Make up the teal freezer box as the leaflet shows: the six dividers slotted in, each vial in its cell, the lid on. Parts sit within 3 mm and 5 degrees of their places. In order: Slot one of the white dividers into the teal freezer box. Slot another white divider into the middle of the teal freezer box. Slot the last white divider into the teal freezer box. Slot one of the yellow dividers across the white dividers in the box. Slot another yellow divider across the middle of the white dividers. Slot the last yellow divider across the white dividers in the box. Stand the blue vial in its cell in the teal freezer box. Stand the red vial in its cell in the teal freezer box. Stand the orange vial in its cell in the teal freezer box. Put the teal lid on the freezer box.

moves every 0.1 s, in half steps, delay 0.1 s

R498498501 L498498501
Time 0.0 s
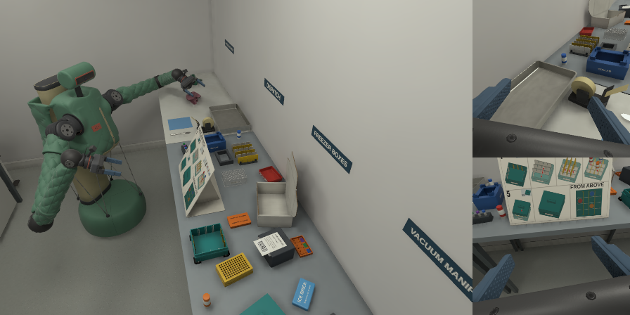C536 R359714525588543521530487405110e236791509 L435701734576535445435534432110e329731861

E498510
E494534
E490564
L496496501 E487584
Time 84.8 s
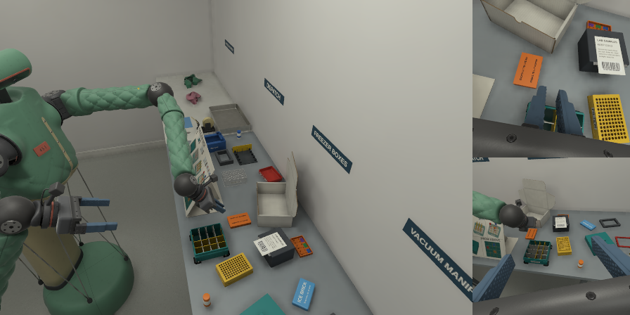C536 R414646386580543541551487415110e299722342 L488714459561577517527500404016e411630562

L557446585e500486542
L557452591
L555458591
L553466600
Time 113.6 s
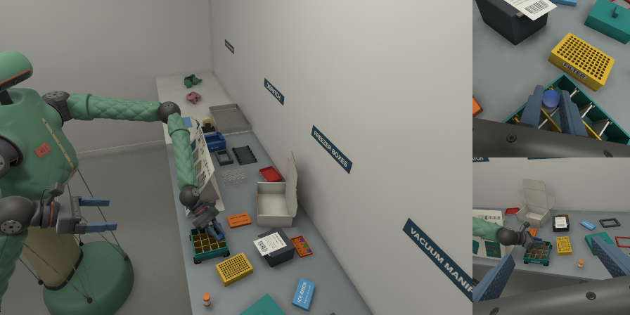C536 R414646386580543541551487415110e299723342 L485743442561564454440499420023e412665581

hold
hold
hold
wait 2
L496496503
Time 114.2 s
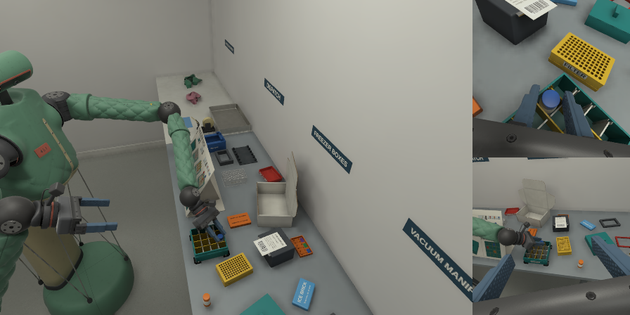C536 R414646386580543541551487415110e299723342 L485743442561564454440499420033e412665581

L496494503
hold
hold
hold
Re497500508 L496480503500500500513
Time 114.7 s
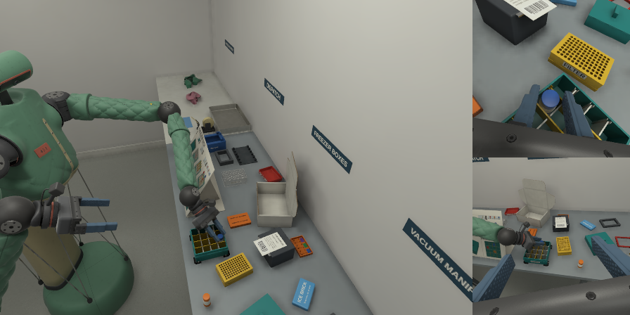C536 R414646386580543541551487415110e299723342 L485743442561564454440499420033e412665581

L496460503
L490434512
L477424525e502456516
L465412541e499444538
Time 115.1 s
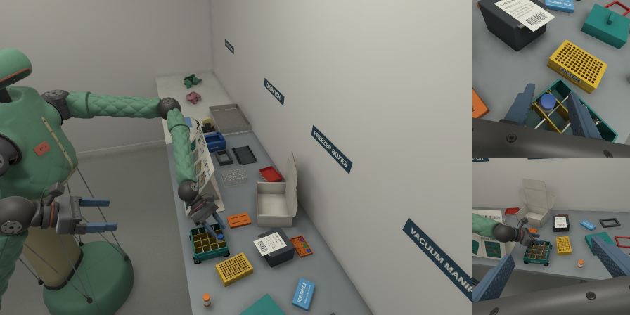C536 R414646386580543541551487415110e298723342 L483734443561564454440499420046e412660583

Re506502501 L454416557e496446555
L443432571e490462572
L440436577502502500500e486462575
L437446584502506502500e481462581
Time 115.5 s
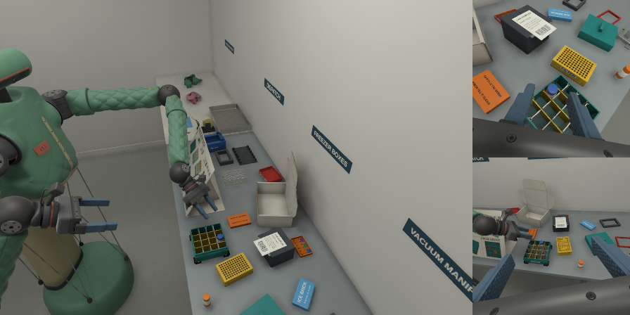C536 R414646386580543541551487415110e298722342 L474718455561564454440499420046e411649597

L435458586502508502500e477464582
L436460588502510502500e472462587
L436466590503512504500e468464585
L439472594503512504500e462472590
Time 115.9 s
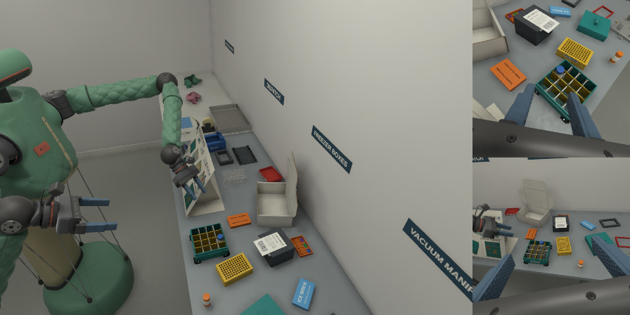C536 R414646386580543541551487415110e298722342 L461709473558565451435500424046e406640617

L439474596503514504500e457472593
L439482598503514504500e452476592
L439486598505514503500e448474590
L442488601505514503500e442478591
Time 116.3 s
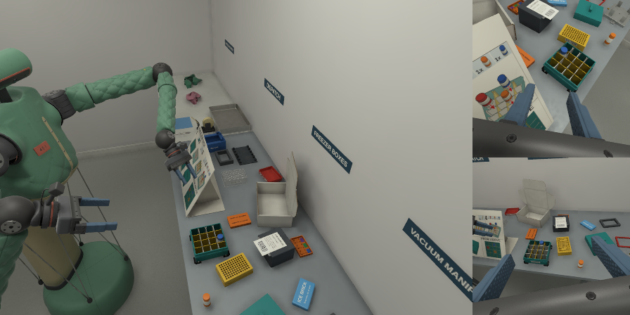C536 R414646386580543541551487415110e298723342 L449705492552567447429500430046e396633638

L444492601503514504500e438478588
L446494605503512504500e432482588
L448498604503512504500e428486587
L450504604503510504500e425486581
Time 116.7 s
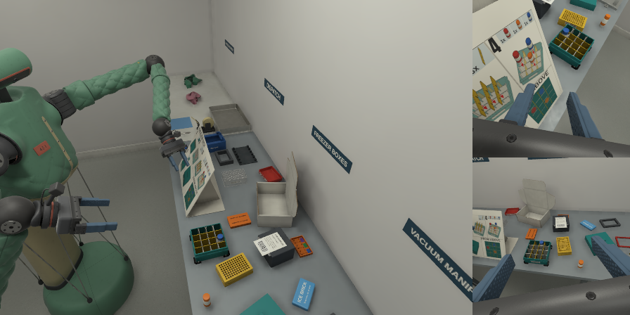C536 R414646386580543541551487415110e298723342 L437703513546569444423501437046e381629658

L455506607502510502500e420492578
L459508607e418500574
L461512609502504502500
L465516608
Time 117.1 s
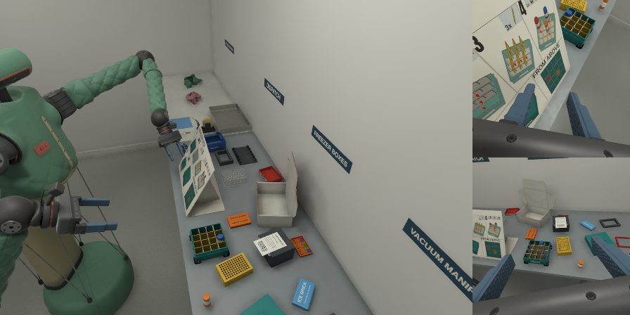C536 R414646386580543541551487415110e298723342 L428705535542570443419501441046e363628677

L469518609e402550577
L475522611
L478526612
L483530607e402552552
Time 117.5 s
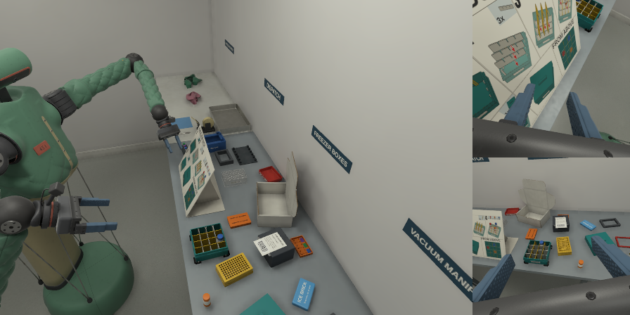C536 R414646386580543541551487415110e298723343 L423709557541571443419500442046e341637693

L489534607
L497538605
L503540605
L509546604
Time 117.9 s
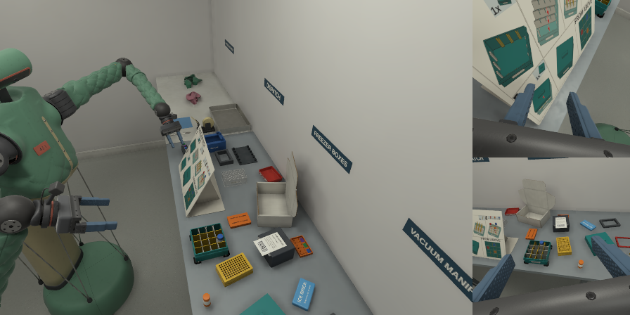C536 R414645386580543541551487415110e299723342 L421717580541571443419500442046e320647703

L514548597
L516550585
L518548572
L514536553
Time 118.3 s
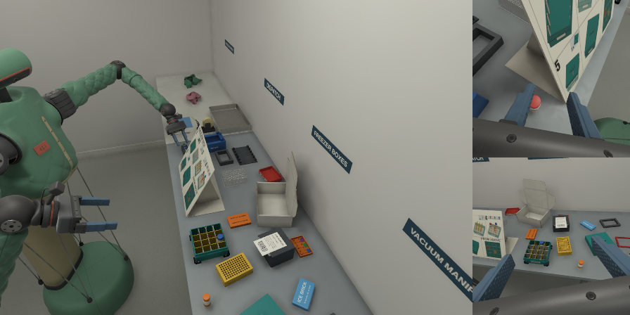C536 R414646386580543541551487415110e299723342 L424727599541571443419500442046e308652706

L505524534
L500510514
hold
hold
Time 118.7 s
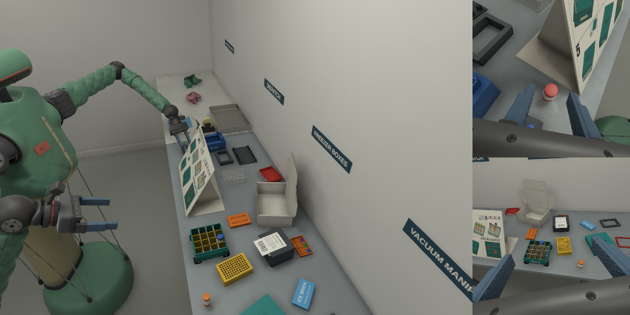C536 R414646386580543541551487415110e299723342 L426732605541571443419500442046e306653707

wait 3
L498498498
L497498496
hold
hold
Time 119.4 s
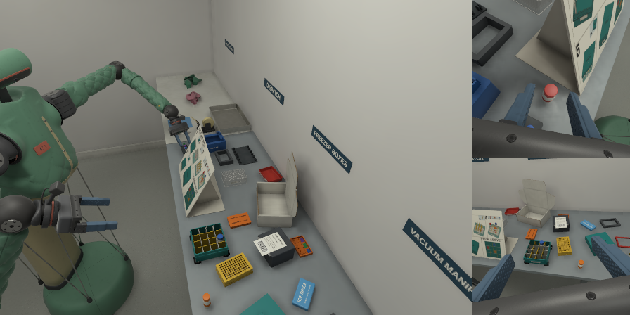C536 R414646386580543541551487415110e299723342 L426732605541571443419500442046e306653707

hold
L503504492
L506514485
L509524480
L509530479498500500500
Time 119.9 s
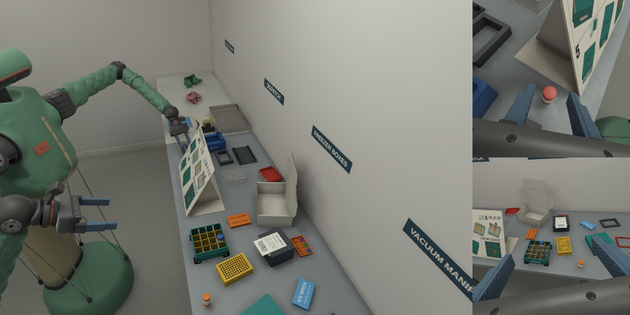C536 R414645386580543541551487415110e298723342 L427734603541571443419500442046e309653706

L507532481
L504532487
L503524492
L501518494
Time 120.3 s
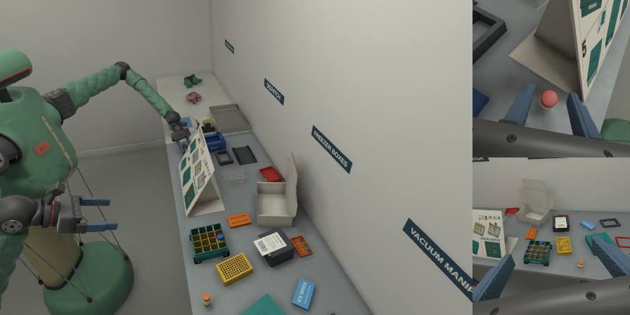C536 R414646386580543541551487415110e299723342 L429741599541571442419499442046e315653704

L499510496
hold
hold
hold
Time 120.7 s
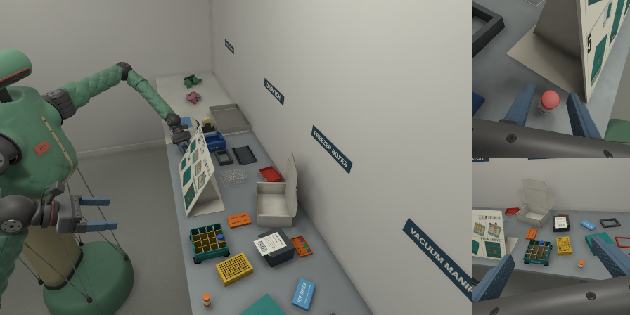C536 R414646386580543541551487415110e298723342 L429744599541571442419500442046e317653704

L498496500500500500467
hold
hold
hold
hold
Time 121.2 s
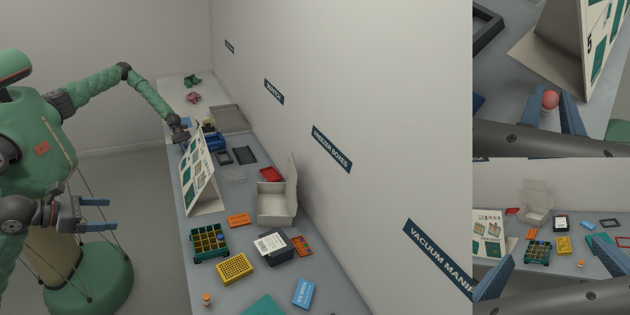C536 R414646386580543541551487415110e298723342 L429744599541571442419499442023e317653704

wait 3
L498482498
L496462499
L492436501
L486416500
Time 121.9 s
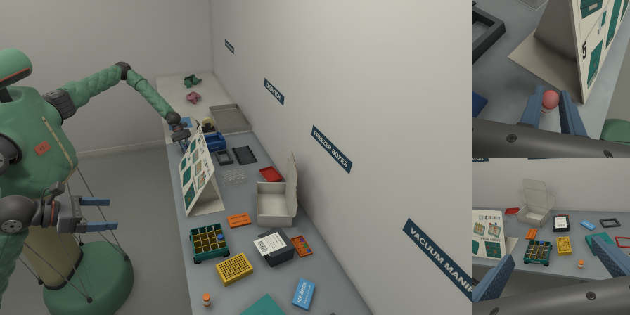C536 R414646386580543541551487415110e299723342 L429739599541571442419500442023e316653704

L475400493
L467396480
L468400460
L475410439500500500500e519482493
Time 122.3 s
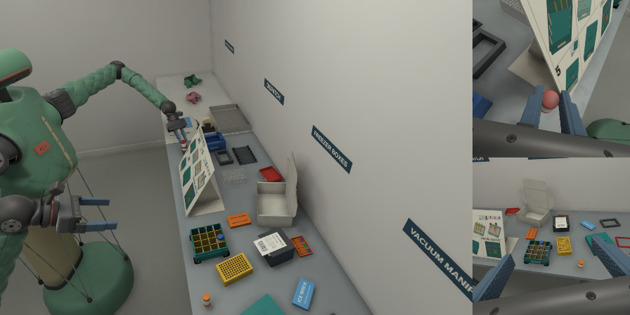C536 R414645386580543541551487415110e298723342 L424720597541571442419500442023e307652706

L488422419500498500500e551472487
L499432407500494498500e574466479
L506446402500492500500
L512452397500492500500
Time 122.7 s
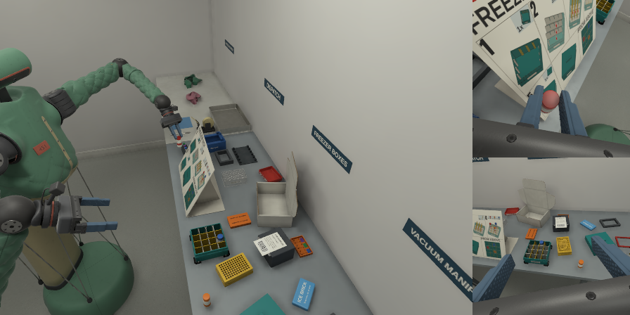C536 R414646386580543541551487415110e298723342 L422705580543571444420500439023e314648705

L518460396500492500500
L521464394500490498500e619458445
L525470393500490498500
L528474395498490498500
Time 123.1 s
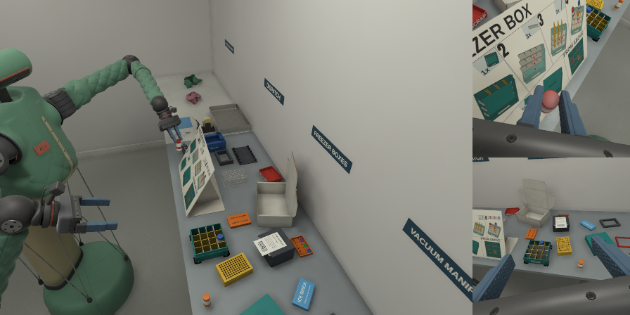C536 R414646386580543541551487415110e298723342 L427697559547571447425500434023e334640697

L530480395498488500500
L532482397500488500500e617474417
L536486396500488500500e618472405
L536490400500488498500e608482404
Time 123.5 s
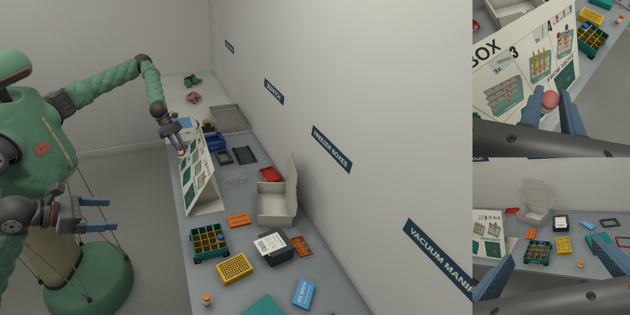C536 R414646386580543541551487415110e298723342 L434694536550571451430500429023e358634682

L536494400500486498500e601494403
L538494400500486498500e597500399
L539500404498488500500e588498395
L539502404498488500500
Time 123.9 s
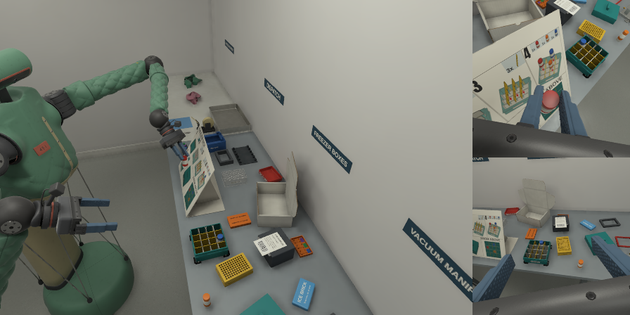C536 R414646386580543541551487415110e298723342 L442693515555571456437500422023e379631662

L541508401500488500500
L543512403500488498500e573512387
L545514405500488498500e566512384
L543520405500488498500e560516382
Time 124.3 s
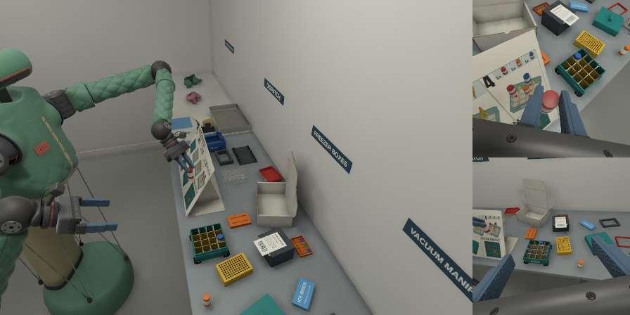C536 R414646386580543541551487415110e298723342 L452696494559571460444500417023e394632641

L544524409500488500500e553524387
L544528413500488500500e547530388
L544538415498490498500e541534389
L542546415498490498500e537544388
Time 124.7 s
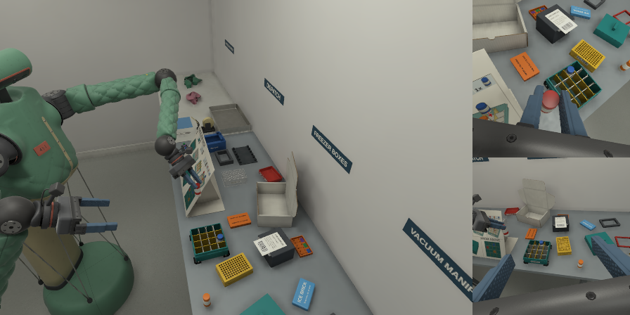C536 R414646386580543541551487415110e298723342 L461702474561571466451500413023e405635618

L542556423500492498500e530552397
L539566432500492500500e524558402
L531574451500494500500e517560421
L522570469500494498500e511556438
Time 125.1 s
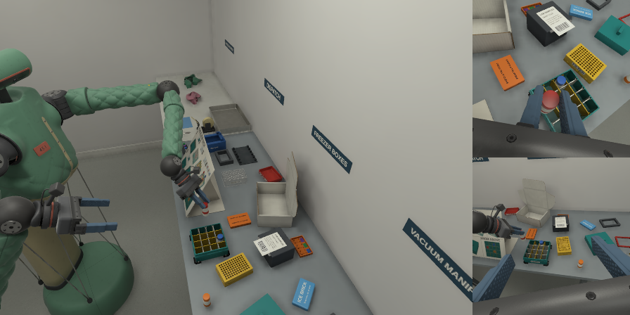C536 R414646386580543541551487415110e298723342 L470715458564571469457500410023e411643598

L510556488e507544463
L502536498
L499518504
L499504504
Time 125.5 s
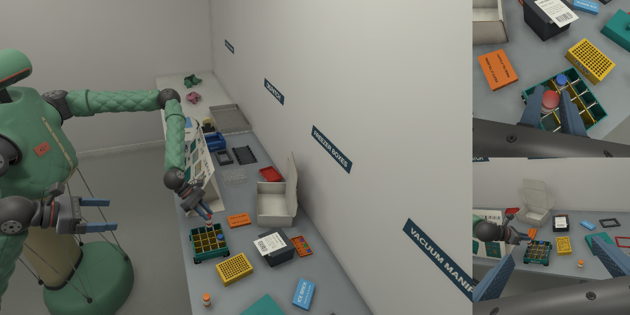C536 R414646386580543541551487415110e299722342 L473726455565570470458500409023e412651591

hold
hold
hold
hold
L497496505
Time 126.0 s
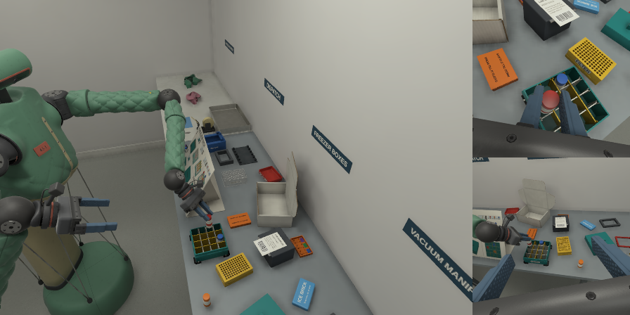C536 R414646386580543541551487415110e298723342 L473726455565570470458500409023e412652591

L497496507
hold
L499496504
hold
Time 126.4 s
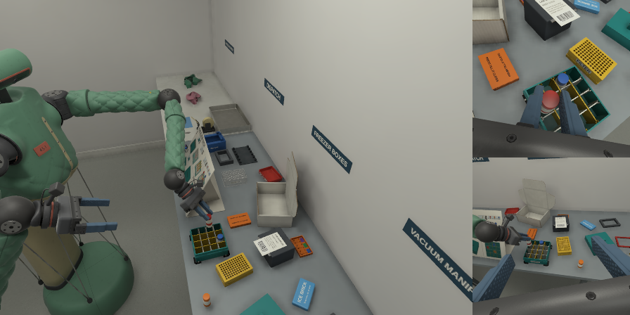C536 R414646386580543541551487415110e298723342 L473726456565570470458500409023e412652591

hold
L498510502500500502500
L500522502498498502500
L500526502
L498526502
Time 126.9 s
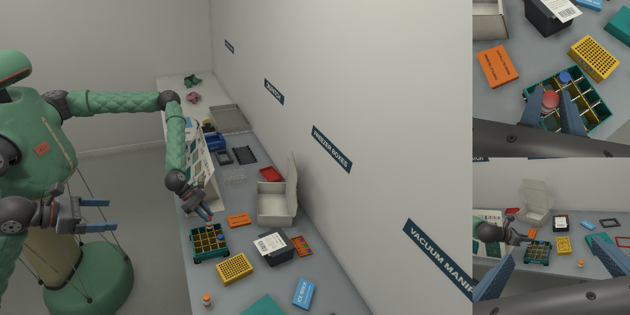C536 R414646386580543541551487415110e298723342 L473729456564571471459499409023e412654591

L498526502
L496528503e501520482
L496532503
L498534502
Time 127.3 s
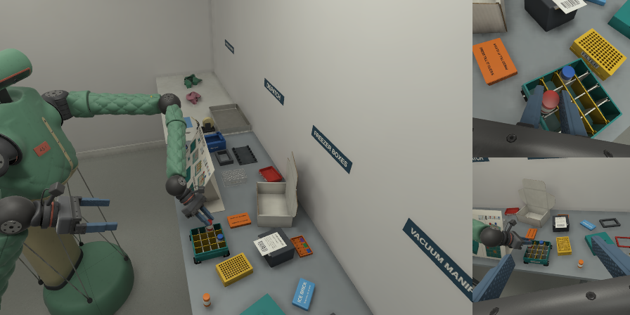C536 R414646386580543541551487415110e298723342 L473736455564571470459499409023e412658590

L498534502
L498528502
L496516503
hold
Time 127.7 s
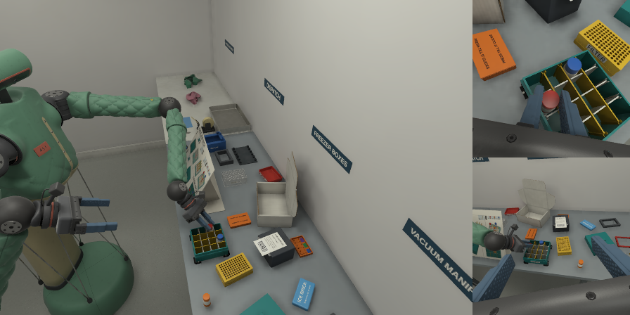C536 R414646386580543541551487415110e299723342 L473743456564571470459499409023e412663590

hold
L498498502500500502510
hold
hold
hold
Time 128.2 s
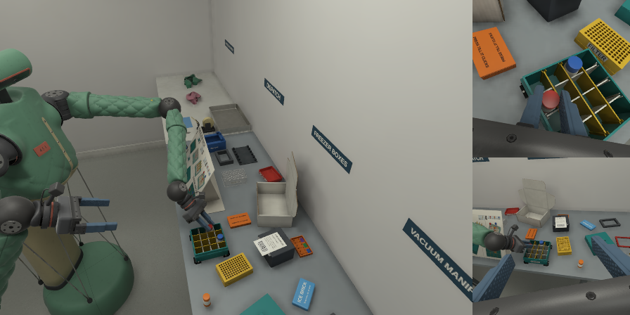C536 R414646386580543541551487415110e299723342 L473743456564571471459499409026e412663590

hold
hold
R508506503500502500460 L496480503
R523520503500506502460 L494462503e501480496
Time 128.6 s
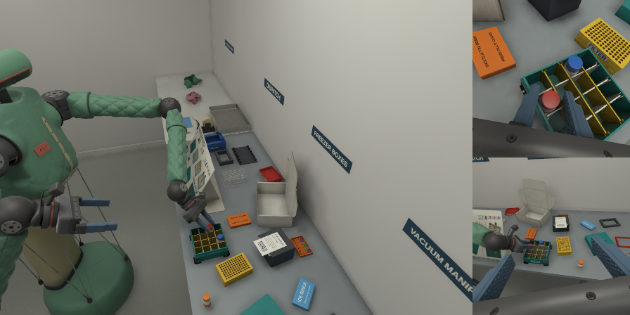C536 R414646386580543541550487415110e299723342 L473743456564571471459499409033e412663590

R541536504501510506460 L485442508500504498500e502468502
R553550503501516508460 L468434517500506498500e499466520
R565564503501522510465 L442444530500506498500e495472539
R569572502504528512500 L419462544498508498500e491486554
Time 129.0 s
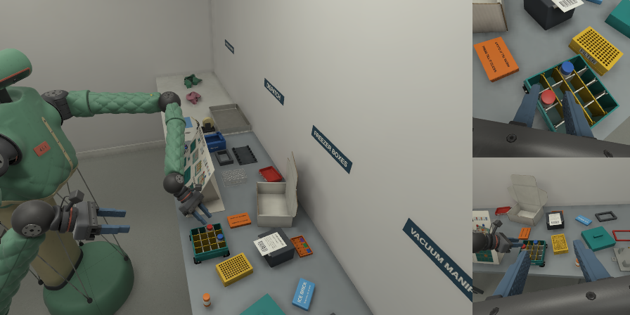C536 R424655386582546534543490410052e300724344 L469732458564570469457499410033e411657593

R568580498504532516500 L416472560498508498500e487492566
R568582496504534516500 L426462573500506498500e483482579
R562580493502532516500e523514517 L443456581500504498500e479476580
R560590494502532516500e535526533 L452450588500506498500e474470587
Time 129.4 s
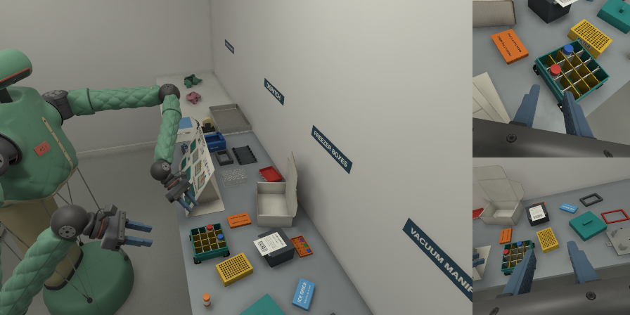C536 R439672385582554518523496403045e305727347 L453725470563569465452499412033e409652608

R555588490502530514500e538532541 L462442590500508498500e467466592
R554588494504524512500 L468440589498508498500e461466594
R553592490503518508500 L473436591497508496500e455464597
R551592491501512504500 L474436589499508496500e452464592
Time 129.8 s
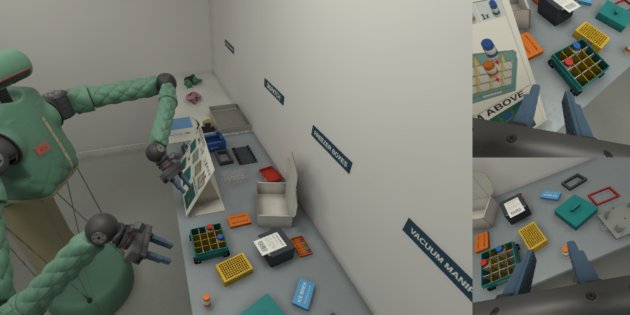C536 R451691383579562504505500400045e311733354 L445714488563567461448499415033e401644629

R547592489 L478434588500510498500e446462590
R545594490 L480434588500508498500e441462593
R541594490 L482434589498508498500e435466586
R539590488500500500500 L482434587498508498500e431468585
